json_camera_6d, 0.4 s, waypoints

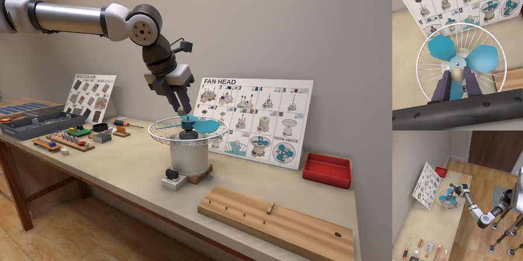R -38 -63 582, 29 68 68, 84 15 -52, 26. Base. Camera 1140, -3 -95 -32
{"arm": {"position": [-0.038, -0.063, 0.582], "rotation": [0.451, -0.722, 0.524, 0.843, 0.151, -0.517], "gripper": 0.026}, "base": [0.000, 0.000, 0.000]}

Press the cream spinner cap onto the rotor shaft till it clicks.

{"arm": {"position": [-0.027, -0.068, 0.598], "rotation": [0.449, -0.722, 0.527, 0.844, 0.149, -0.516], "gripper": 0.000}, "base": [0.000, 0.000, -0.001]}
